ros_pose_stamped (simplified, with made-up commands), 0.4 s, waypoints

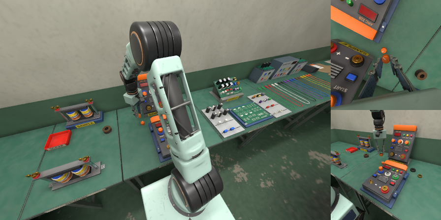R 535 88 120, 0 0 -100, -66 75 0, 25. Base. Camera -5 105 681, 64 -26 -72, -37 -93 0
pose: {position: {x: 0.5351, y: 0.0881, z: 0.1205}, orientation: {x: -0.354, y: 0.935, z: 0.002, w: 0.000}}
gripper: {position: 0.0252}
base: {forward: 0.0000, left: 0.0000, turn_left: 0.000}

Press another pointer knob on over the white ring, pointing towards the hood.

pose: {position: {x: 0.4359, y: -0.0086, z: 0.1479}, orientation: {x: -0.570, y: 0.821, z: 0.001, w: -0.004}}
gripper: {position: 0.0118}
base: {forward: -0.0002, left: 0.0001, turn_left: 0.000}
